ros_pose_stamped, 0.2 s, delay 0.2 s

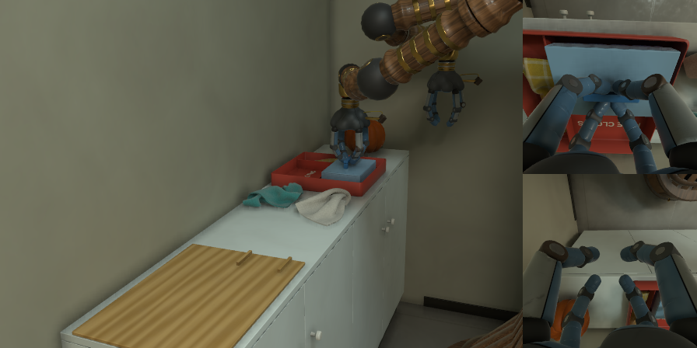R 372 -531 947, 0 0 -100, 70 71 0, 51, tips 0 -35 179, 35 0 179, 0 35 179, -35 0 179. L 634 -255 854, 0 0 -100, -73 68 0, 17, tips 0 19 177, 16 4 175, -4 -17 176, -18 -4 176. Base. Camera 56 1579 1391, 43 -85 -29, -90 -44 -4
right_pose: {position: {x: 0.3720, y: -0.5311, z: 0.9466}, orientation: {x: 0.381, y: 0.925, z: 0.000, w: 0.000}}
right_gripper: {position: 0.0508}
right_thumb: {thumb_x: 0.0000, thumb_y: -0.0350, thumb_z: 0.1786}
right_index: {index_x: 0.0348, index_y: 0.0005, index_z: 0.1787}
right_middle: {middle_x: 0.0002, middle_y: 0.0354, middle_z: 0.1789}
right_ring: {ring_x: -0.0349, ring_y: -0.0001, ring_z: 0.1791}
left_pose: {position: {x: 0.6344, y: -0.2551, z: 0.8540}, orientation: {x: 0.400, y: -0.916, z: 0.001, w: 0.000}}
left_gripper: {position: 0.0168}
left_thumb: {thumb_x: 0.0000, thumb_y: 0.0192, thumb_z: 0.1770}
left_index: {index_x: 0.0161, index_y: 0.0045, index_z: 0.1753}
left_middle: {middle_x: -0.0045, middle_y: -0.0172, middle_z: 0.1759}
left_ring: {ring_x: -0.0182, ring_y: -0.0042, ring_z: 0.1759}
base: {forward: 0.0000, left: 0.0000, turn_left: 0.000}

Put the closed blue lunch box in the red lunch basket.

right_pose: {position: {x: 0.3720, y: -0.5311, z: 0.9465}, orientation: {x: 0.381, y: 0.925, z: 0.000, w: 0.000}}
right_gripper: {position: 0.0509}
right_thumb: {thumb_x: 0.0000, thumb_y: -0.0351, thumb_z: 0.1786}
right_index: {index_x: 0.0347, index_y: 0.0005, index_z: 0.1787}
right_middle: {middle_x: 0.0002, middle_y: 0.0359, middle_z: 0.1793}
right_ring: {ring_x: -0.0348, ring_y: 0.0000, ring_z: 0.1791}
left_pose: {position: {x: 0.6339, y: -0.2546, z: 0.8529}, orientation: {x: 0.400, y: -0.917, z: 0.002, w: 0.000}}
left_gripper: {position: 0.0237}
left_thumb: {thumb_x: 0.0000, thumb_y: 0.0229, thumb_z: 0.1774}
left_index: {index_x: 0.0194, index_y: 0.0038, index_z: 0.1750}
left_middle: {middle_x: -0.0041, middle_y: -0.0212, middle_z: 0.1766}
left_ring: {ring_x: -0.0221, ring_y: -0.0042, ring_z: 0.1766}
base: {forward: 0.0000, left: -0.0002, turn_left: 0.000}
